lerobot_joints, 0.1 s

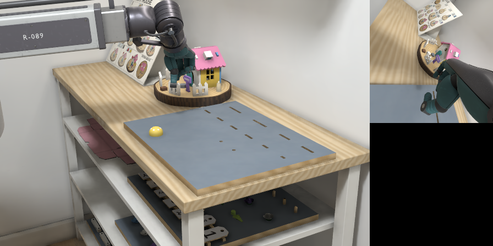R joints 18 93 36 35 -79 -76, 601 -64 106, 5 -3 -100, 58 82 0, 24, tips 16 18 106, 16 78 105, 6 37 87, -8 32 78, -18 32 70. Torso joints 583. Base. Camera 16 -1266 505, 42 83 -36, 89 -46 -3
{"j1.pos": 17.8, "j2.pos": 92.6, "j3.pos": 35.7, "j4.pos": 35.0, "j5.pos": -79.1, "j6.pos": -76.3, "grip.pos": 26, "thumb_x.pos": 15.9, "thumb_y.pos": 18.1, "thumb_z.pos": 106.1, "index_x.pos": 16.2, "index_y.pos": 78.0, "index_z.pos": 105.2, "middle_x.pos": 6.4, "middle_y.pos": 36.6, "middle_z.pos": 86.5, "ring_x.pos": -8.5, "ring_y.pos": 31.6, "ring_z.pos": 78.2, "little_x.pos": -18.3, "little_y.pos": 32.3, "little_z.pos": 70.1, "t1.pos": 582.8, "forward.pos": 0.0, "left.pos": 0.0, "turn_left.pos": 0.0}

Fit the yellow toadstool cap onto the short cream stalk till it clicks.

{"j1.pos": 22.9, "j2.pos": 90.9, "j3.pos": 22.4, "j4.pos": 36.4, "j5.pos": -83.7, "j6.pos": -86.2, "grip.pos": 26, "thumb_x.pos": 15.8, "thumb_y.pos": 17.6, "thumb_z.pos": 105.9, "index_x.pos": 15.9, "index_y.pos": 78.0, "index_z.pos": 105.1, "middle_x.pos": 6.4, "middle_y.pos": 36.6, "middle_z.pos": 86.5, "ring_x.pos": -9.2, "ring_y.pos": 31.2, "ring_z.pos": 77.6, "little_x.pos": -17.9, "little_y.pos": 32.5, "little_z.pos": 70.6, "t1.pos": 582.8, "forward.pos": 0.0, "left.pos": 0.2, "turn_left.pos": 0.0}
